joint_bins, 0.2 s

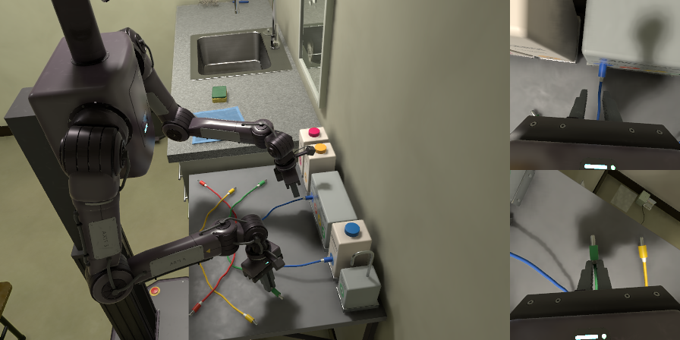R joints -11 18 -21 102 14 -81 64, 406 -232 46, 16 -20 -97, -80 -60 -1, 7. L joints 17 6 -23 80 -35 -79 59, 541 90 91, 24 1 -97, 4 -100 0, 26. Torso joints 901. Base. Camera 337 -855 1057, 6 74 -67, 99 -12 -5

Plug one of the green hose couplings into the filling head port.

127 116 159 137 90 128 82 0 98 133 142 168 131 110 142 61 128 128 128 128
